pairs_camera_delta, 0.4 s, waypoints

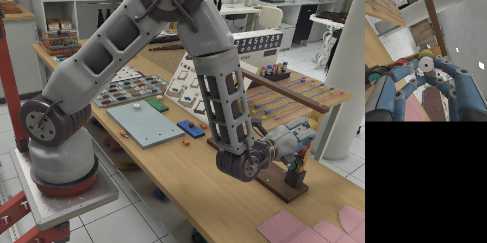R 326 33 792, 81 -22 55, 29 -66 -69, 22, tips 18 -19 147, 18 19 146, -18 7 143, -18 -6 143. Base. Camera 648, 8 -86 -51

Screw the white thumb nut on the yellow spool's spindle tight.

position x=+0 y=+0 z=+0 rotation rx=+1.6 ry=-0.6 rz=+1.3 grip=-15 thumb thumb_x=+0 thumb_y=+10 thumb_z=-4 index index_x=+0 index_y=-14 index_z=-5 middle middle_x=+0 middle_y=-2 middle_z=-1 ring ring_x=+0 ring_y=+2 ring_z=-1 | base forward=+0 left=+1 turn_left=+0.0
